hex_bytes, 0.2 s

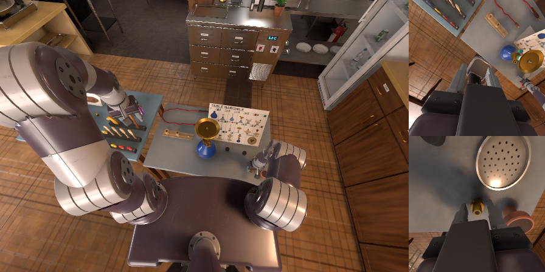R 343 1094 333, -1 100 0, 100 1 -3, 46. L -297 534 380, -4 99 14, 94 -1 33, 46. Base. Camera 1115, 0 87 49, 100 0 0

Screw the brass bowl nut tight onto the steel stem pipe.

8007FB8487EC7FF7FDEC5800800800800800800824800800800
